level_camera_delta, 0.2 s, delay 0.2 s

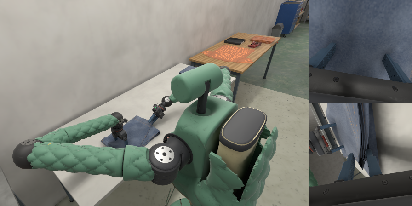R -70 904 1086, -64 50 -59, 37 87 34, 26. L -276 927 905, 0 100 0, 74 0 -67, 103. Base. Camera 955, -3 56 83, 100 5 0

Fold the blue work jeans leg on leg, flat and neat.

R508500508500500500500 L500503500500500500501 B500500500
